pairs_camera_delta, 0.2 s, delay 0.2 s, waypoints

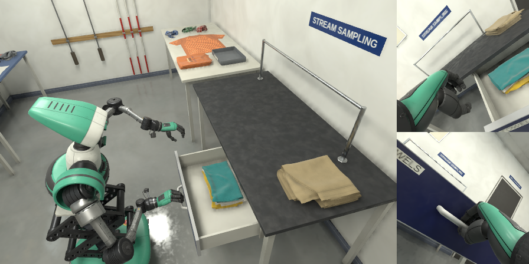R -98 374 1383, 83 30 46, 50 -76 -42, 0, tips 15 41 122, 20 51 123, 4 51 122, -12 55 120, -28 58 109. L -119 36 1489, 43 64 63, -87 48 10, 36, tips 15 -21 124, 21 -72 125, 4 -73 125, -13 -73 121, -28 -74 109. Base. Camera 1830, -7 -78 -62

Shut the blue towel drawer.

R: position x=+1 y=-5 z=-4 rotation rx=+0.6 ry=-0.6 rz=+0.2 thumb thumb_x=+5 thumb_y=+33 thumb_z=-19 index index_x=-1 index_y=-10 index_z=-5 middle middle_x=+0 middle_y=-3 middle_z=-2 ring ring_x=+0 ring_y=-1 ring_z=-1 little little_x=+2 little_y=-5 little_z=-1 | L: position x=-1 y=+1 z=-1 rotation rx=-0.1 ry=+0.1 rz=+0.2 grip=-1 thumb thumb_x=+0 thumb_y=+0 thumb_z=+0 index index_x=+0 index_y=-1 index_z=+0 middle middle_x=+0 middle_y=-1 middle_z=+0 ring ring_x=+0 ring_y=+0 ring_z=+0 little little_x=+0 little_y=+1 little_z=+0 | base forward=+4 left=+0 turn_left=+0.0
